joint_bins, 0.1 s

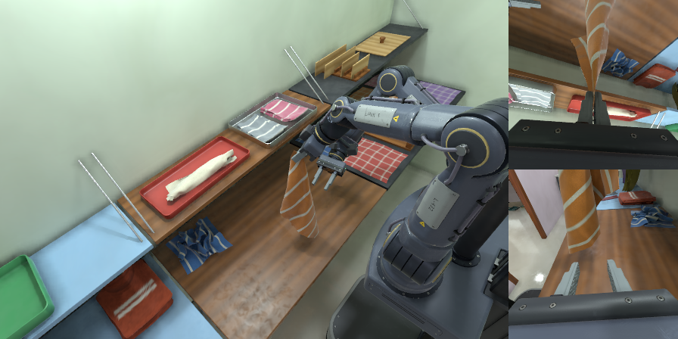R joints 7 63 -7 92 60 62 -153, 465 -39 156, -9 91 -40, 100 10 0, 44. L joints -96 18 -74 114 -34 44 -121, 446 142 442, 56 18 -81, -30 95 0, 2. Torso joints 590. Base. Camera 50 659 1013, 55 -48 -69, -72 -69 -10

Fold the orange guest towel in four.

128 129 128 126 127 129 129 103 126 118 128 130 122 126 119 0 128 128 128 128
